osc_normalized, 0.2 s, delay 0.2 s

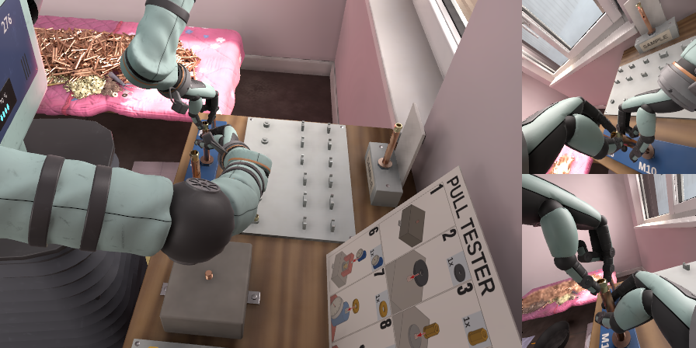R 338 162 70, -76 46 -46, 52 86 0, 1, tips 12 29 104, 13 50 105, 5 36 62. L 347 158 120, 0 0 -100, -76 -65 0, 3, tips 13 -29 104, 14 -51 105, 6 -37 53. Base. Camera 387 -512 668, 8 68 -72, 100 -8 4

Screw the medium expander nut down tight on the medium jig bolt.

[0.000, 0.000, 0.000, 0.000, 0.000, 0.000, 0.97, 0.000, 0.000, 0.000, 0.000, 0.000, 0.000, 0.000, 0.000, 0.000, -0.004, 0.004, -0.002, 0.000, 0.001, 0.329, 0.82, 0.001, 0.014, 0.001, -0.001, -0.013, 0.001, 0.000, 0.000, 0.000, 0.000, 0.000, 0.000]
